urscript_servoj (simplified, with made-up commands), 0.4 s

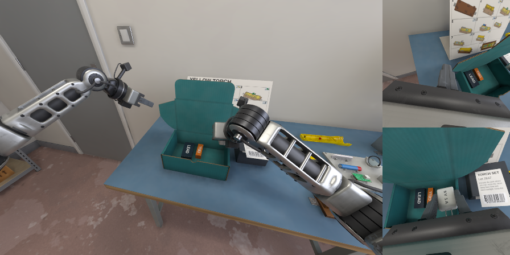R joints 57 16 -57 110 -153 98 56, 506 -13 940, 65 14 -74, 18 -98 -3, 39. L joints 57 64 -40 98 -99 61 -3, 568 305 1010, 67 -37 -64, -49 -87 0, 0. Torso joints 353. Base. Camera 125 20 1243, 79 19 -58, 23 -97 0
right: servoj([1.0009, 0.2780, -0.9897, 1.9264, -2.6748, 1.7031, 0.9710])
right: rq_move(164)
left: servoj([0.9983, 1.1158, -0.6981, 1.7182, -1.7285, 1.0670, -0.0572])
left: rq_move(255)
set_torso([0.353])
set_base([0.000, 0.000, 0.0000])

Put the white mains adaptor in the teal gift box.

right: servoj([1.1645, 0.0940, -1.1711, 1.6305, -2.6947, 1.7662, 1.2688])
right: rq_move(184)
left: servoj([0.9973, 1.1155, -0.6981, 1.7176, -1.7280, 1.0662, -0.0582])
set_base([0.000, 0.000, -0.0003])
